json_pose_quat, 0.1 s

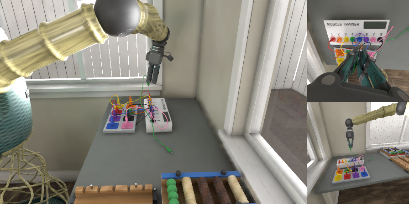R 769 2 239, -17 10 -98, -56 -83 1, 11. Camera 391 -962 574, 34 85 -41, 93 -38 -2
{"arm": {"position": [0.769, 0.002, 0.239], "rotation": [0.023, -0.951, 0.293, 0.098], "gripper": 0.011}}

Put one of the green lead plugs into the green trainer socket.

{"arm": {"position": [0.795, 0.030, 0.208], "rotation": [0.029, -0.969, 0.189, 0.158], "gripper": 0.000}}
